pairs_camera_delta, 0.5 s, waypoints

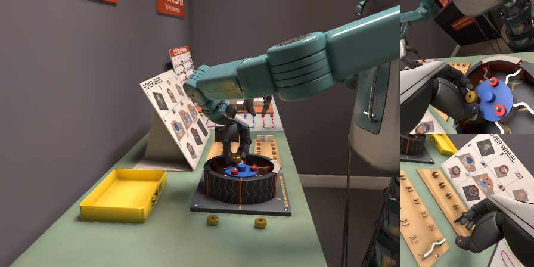R 212 -79 1273, 2 96 28, -98 8 -20, 24, tips 15 27 124, 24 66 125, 6 66 125. L 91 58 909, 2 96 27, -69 21 -69, 28, tips 15 -25 124, 24 -68 125, 7 -68 125. Base. Camera 387, -2 -96 -27

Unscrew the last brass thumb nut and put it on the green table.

R: position x=+0 y=+0 z=+0 rotation rx=-0.1 ry=+0.0 rz=+0.0 grip=+1 thumb thumb_x=+0 thumb_y=+0 thumb_z=+0 index index_x=+0 index_y=+0 index_z=+0 middle middle_x=+0 middle_y=+0 middle_z=+0 | L: position x=+1 y=-1 z=+1 rotation rx=+1.1 ry=+61.4 rz=+17.5 thumb thumb_x=+0 thumb_y=+0 thumb_z=+0 index index_x=+0 index_y=+1 index_z=+0 middle middle_x=+0 middle_y=+0 middle_z=+0 | base forward=+0 left=+0 turn_left=+0.0
